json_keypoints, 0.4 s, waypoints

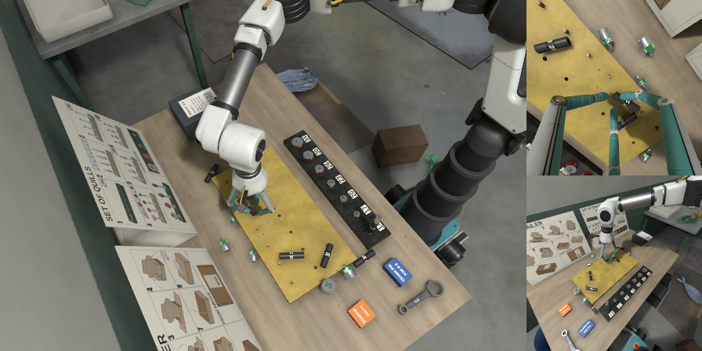R 581 -236 60, 0 2 -100, 25 -97 -2, 26, tips 0 -19 199, 17 10 200, -17 9 200. Base. Camera 765 130 946, -25 -43 -87, -82 57 -4
{"arm": {"points": [581.1, -238.5, 179.6, 575.0, -214.2, 60.0, 586.3, -258.4, 59.2], "thumb": [0.0, -19.1, 199.4], "index": [16.6, 9.6, 199.6], "middle": [-16.7, 9.5, 199.6]}, "base": [0.0, 0.0, 0.000]}

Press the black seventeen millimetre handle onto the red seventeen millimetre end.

{"arm": {"points": [582.1, -238.6, 174.5, 576.4, -216.3, 54.6, 587.4, -260.6, 54.5], "thumb": [0.0, -19.5, 199.8], "index": [16.9, 9.8, 199.7], "middle": [-16.6, 9.3, 199.7]}, "base": [0.0, 0.3, 0.000]}
